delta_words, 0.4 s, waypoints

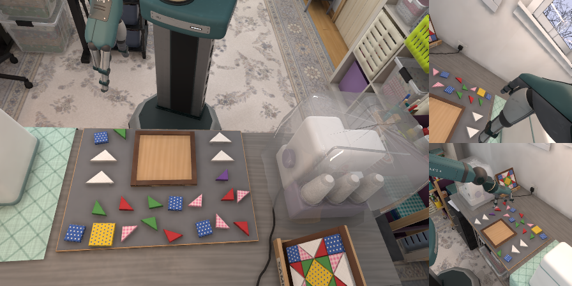R -153 396 423, 0 100 0, -20 0 -98, 65, tips 15 -9 124, 16 98 126, 6 44 74. Base. Camera 782, 12 83 54, 99 -14 0

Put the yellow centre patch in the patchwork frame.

R left 12 down 69 near 65 tipaway 0 close 19t500514503i500484501m500500499 B500500500
